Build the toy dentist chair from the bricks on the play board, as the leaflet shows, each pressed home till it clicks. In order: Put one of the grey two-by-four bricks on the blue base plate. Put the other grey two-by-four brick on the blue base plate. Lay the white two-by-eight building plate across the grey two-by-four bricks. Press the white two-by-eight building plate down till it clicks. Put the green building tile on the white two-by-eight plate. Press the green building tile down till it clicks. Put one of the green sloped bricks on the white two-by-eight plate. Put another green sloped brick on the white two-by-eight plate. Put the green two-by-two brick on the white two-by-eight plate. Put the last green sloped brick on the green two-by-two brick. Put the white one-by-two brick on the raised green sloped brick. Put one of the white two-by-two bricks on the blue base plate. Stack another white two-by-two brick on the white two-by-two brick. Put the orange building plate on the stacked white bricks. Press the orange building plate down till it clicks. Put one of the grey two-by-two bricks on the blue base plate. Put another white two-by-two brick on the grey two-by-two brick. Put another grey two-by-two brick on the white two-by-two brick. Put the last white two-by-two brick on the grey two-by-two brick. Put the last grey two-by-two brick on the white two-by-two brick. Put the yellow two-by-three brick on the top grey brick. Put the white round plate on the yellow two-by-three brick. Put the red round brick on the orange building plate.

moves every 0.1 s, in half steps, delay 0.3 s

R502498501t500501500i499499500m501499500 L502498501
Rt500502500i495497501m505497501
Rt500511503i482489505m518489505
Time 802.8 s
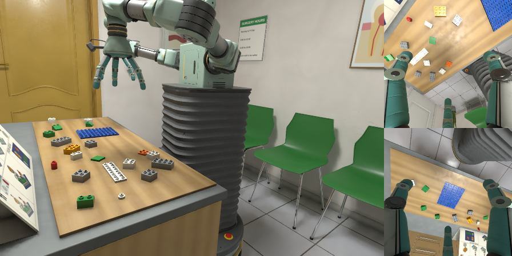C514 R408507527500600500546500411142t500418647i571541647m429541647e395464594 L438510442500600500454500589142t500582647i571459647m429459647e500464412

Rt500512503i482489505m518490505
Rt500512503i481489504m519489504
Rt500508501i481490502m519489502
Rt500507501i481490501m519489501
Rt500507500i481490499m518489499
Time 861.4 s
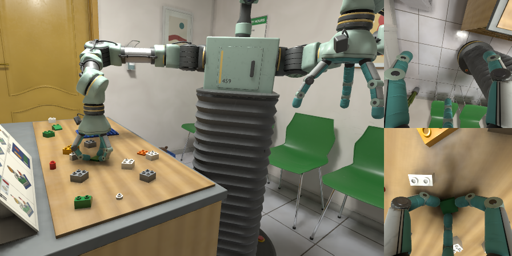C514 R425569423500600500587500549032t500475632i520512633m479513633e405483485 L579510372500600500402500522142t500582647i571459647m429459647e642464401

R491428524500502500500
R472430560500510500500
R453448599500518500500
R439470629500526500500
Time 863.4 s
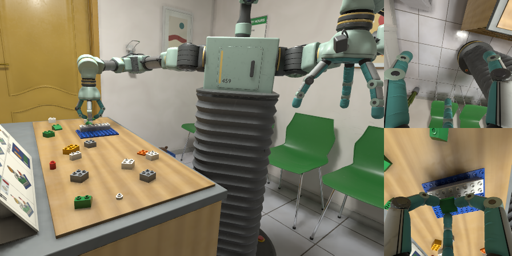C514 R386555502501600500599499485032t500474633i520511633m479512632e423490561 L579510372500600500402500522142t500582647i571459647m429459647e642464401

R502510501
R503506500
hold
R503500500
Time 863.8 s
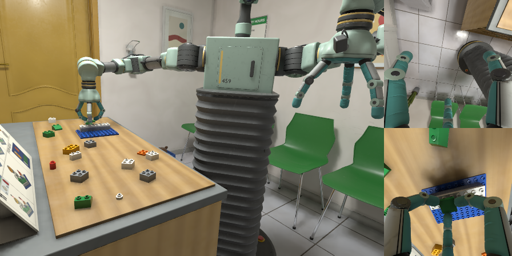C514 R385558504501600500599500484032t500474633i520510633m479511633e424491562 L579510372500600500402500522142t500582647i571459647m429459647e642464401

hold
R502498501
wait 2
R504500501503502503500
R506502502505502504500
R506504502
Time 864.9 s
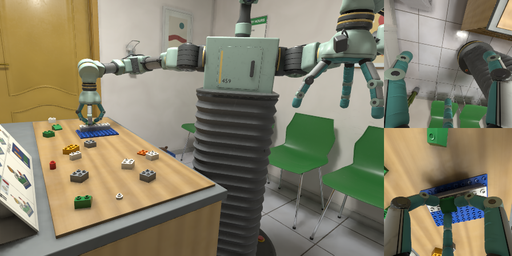C514 R385559504499600502599501483032t500474633i520510633m479511633e424491561 L579510372500600500402500522142t500582647i571459647m429459647e642464401

hold
R503500503
R503500503
Rm503497498
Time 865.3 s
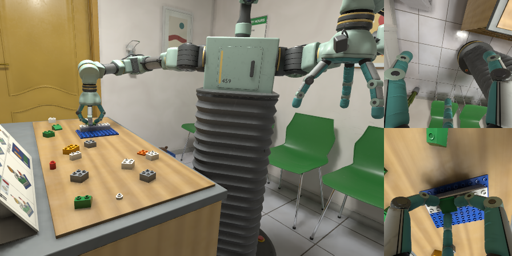C514 R385560504498600503599502484032t500474633i520510633m479511633e424491561 L579510372500600500402500522142t500582647i571459647m429459647e642464401

Ri497498499
Rt500505497i497498498m504496497
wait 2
R502498501t500502499i498499499m502498499
R502496501t500500501i500500501m500500501
Rt500498500i501501500m499501500
Rt500497500i503502500m497502500
R502490501t500495500i504502500m496502500
R503484503t500498500i505503500m496502500
Ri504503500m498502500
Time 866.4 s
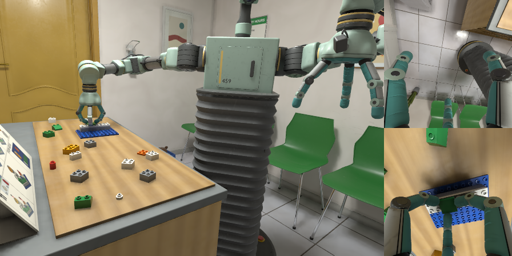C514 R385560504498600503599502484033t500473633i520510633m479511633e424491561 L579510372500600500402500522142t500582647i571459647m429459647e642464401

hold
hold
hold
R502494501t500506500i492496500m507496500
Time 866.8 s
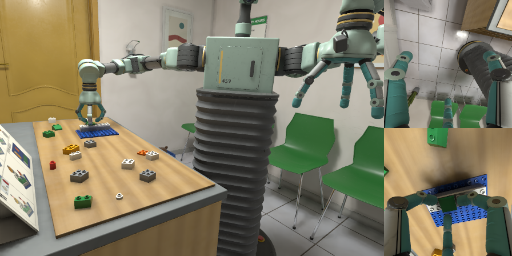C514 R385559504498600503599502483042t500470633i525513633m475514633e424490561 L579510372500600500402500522142t500582647i571459647m429459647e642464401

R503490500t500509500i489494500m510494500
R503490500t500513500i489494500m510494500
R503492500497500500500t500503498i498499498m503499498
Rt500507495i491495493m509495493
R502496501496500499500t500501500i498499500m502499500
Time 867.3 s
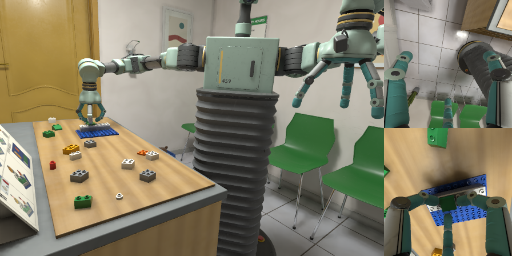C514 R385558504498600503599502483033t500475633i521512633m479512633e424490561 L579510372500600500402500522142t500582647i571459647m429459647e642464401

hold
R503498503497500497500i503502503m497502503
Rt500505497i492496495m507496496
Rt500502500i500500501m500500501
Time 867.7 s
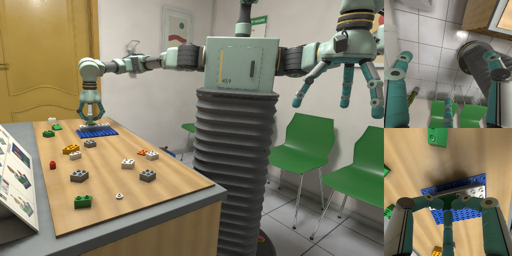C514 R385558504499600502599502483014t500483630i513507629m488507629e424490562 L579510372500600500402500522142t500582647i571459647m429459647e642464401

R503504500t500504498i495497497m505497497
R502512501t500499502i504502503m497502503
R502522501e500516497
R501530506e503522500
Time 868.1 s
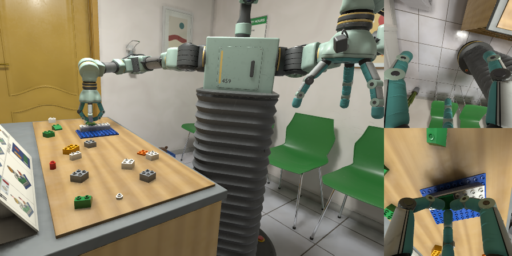C514 R385558504500600500599500483010t500485631i510506630m489506630e424490562 L579510372500600500402500522142t500582647i571459647m429459647e642464401

R499530507
R499530507t500498501m498501501
R499528507t500498502m497500502
R499526507t500498503i502501503m497501503
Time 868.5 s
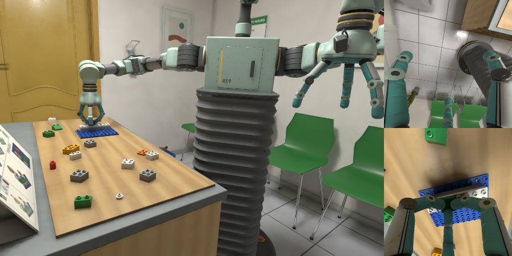C514 R385561504500600500599500484013t500485632i513507631m488508631e424492562 L579510372500600500402500522142t500582647i571459647m429459647e642464401

R501514506t500500502i500500502m500500502
R502500504t500503500i496497499m504497499
R502488501t500506497i492495495m509495495
R503478500t500506497i491495495m509495495
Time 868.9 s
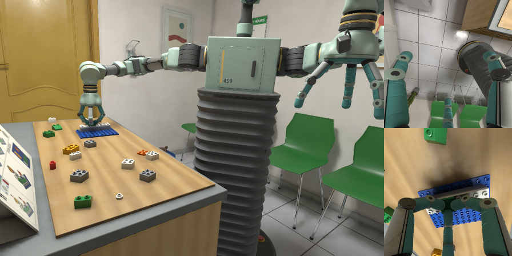C514 R385562504499600500599501484013t500485630i513507630m488508630e424493562 L580510372500600500402500522142t500582647i571459647m429459647e642464401

R503472500t500496503i504503504m495503504
R506476502
R504482501
hold
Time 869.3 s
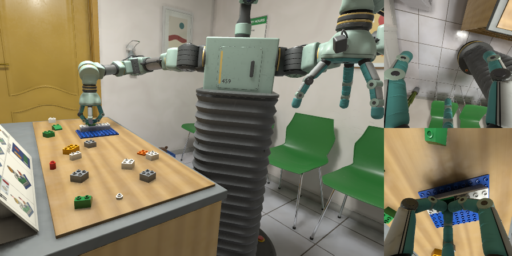C514 R385561504500600500599500483001t500490628i507503627m494504627e424492562 L578510372500600500402500522142t500582647i571459647m429459647e642464401

hold
hold
R502488501
R503478503
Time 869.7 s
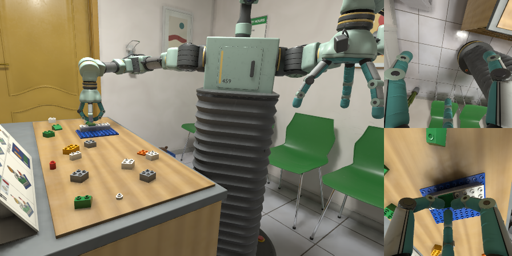C514 R386558504500600500599500483015t500484632i513508632m487508632e424490562 L579510372500600500402500522142t500582647i571459647m429459647e642464401

hold
R503488503
hold
hold
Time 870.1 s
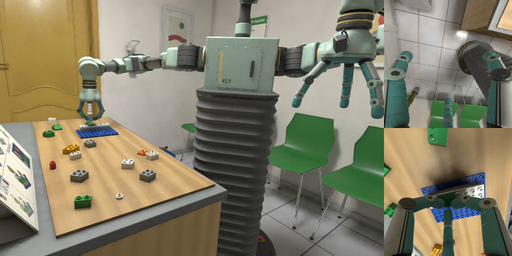C514 R385556504500600500599500483016t500484632i513508632m486508633e424490562 L579510372500600500402500522142t500582647i571459647m429459647e642464401

Ri501500500
Rt500492506i507504506m493504506
Rt500476514i525514515m476514515
Rt500450516i543525516m457525516
Rt500447509i545526509m455526509
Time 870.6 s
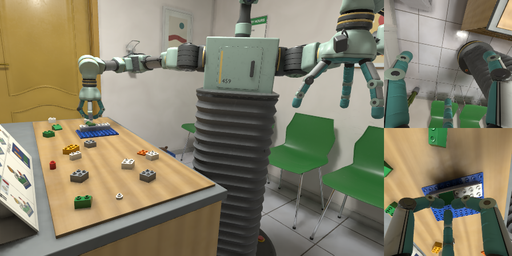C514 R385555504500600500599500483016t500484632i513508632m486508633e424489562 L579510372500600500402500522142t500582647i571459647m429459647e642464401

Rt500462501i536521500m463521500
Rt500479496i520512496
hold
Rt500495499
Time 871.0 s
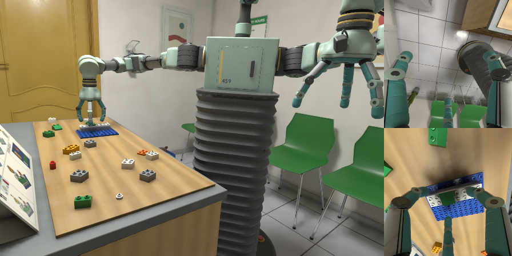C514 R385555504500600500599500483103t500439650i551529650m449530650e424489562 L579510372500600500402500522142t500582647i571459647m429459647e642464401

hold
R497486510500506500500t500513500i493495500m507496499
R487468526500518500500i489493500m510494499
R477462541500536500500i490494500m509495499
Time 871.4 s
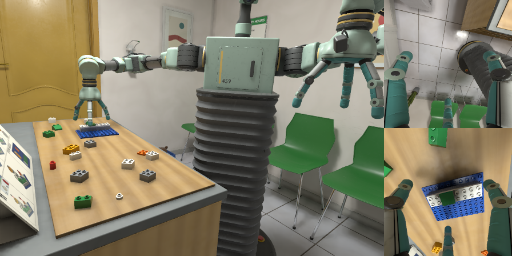C514 R385555504500600500599500483142t500418646i570541646m429541647e424489562 L579510372500600500402500522142t500582647i571459647m429459647e642464401

R470472550500560500500t500507500i490494500m509495500e511506512
R468486552500576500500t500505500i490494500m510494500
R470496550500584500500t500505500i490494500m510494500
R472500547500586500500t500505500i490494500m510494500
